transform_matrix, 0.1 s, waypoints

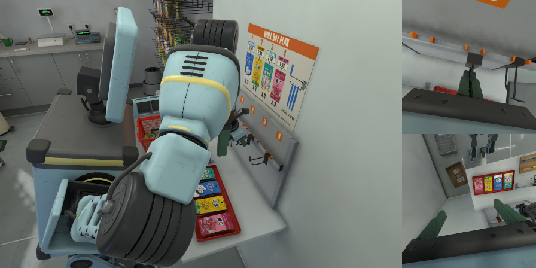R 352 -242 1372, 0 1 -100, 0 100 1, 110. L 609 38 1070, 54 0 -84, 0 -100 0, 3. Base. Camera 207 -622 1674, 24 77 -59, 96 -29 0
right matrix: -1.000 -0.001 0.001 0.352 -0.001 1.000 0.006 -0.242 -0.001 0.006 -1.000 1.372; gripper: 0.110
left matrix: 0.842 0.003 0.539 0.609 0.001 -1.000 0.004 0.038 0.539 -0.003 -0.842 1.070; gripper: 0.003
base: 0.000 0.000 0.000

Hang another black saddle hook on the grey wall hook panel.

right matrix: -1.000 0.000 0.000 0.352 0.000 1.000 0.001 -0.242 0.000 0.001 -1.000 1.371
left matrix: 0.842 0.003 0.540 0.632 0.001 -1.000 0.004 0.040 0.540 -0.003 -0.842 1.065; gripper: 0.000
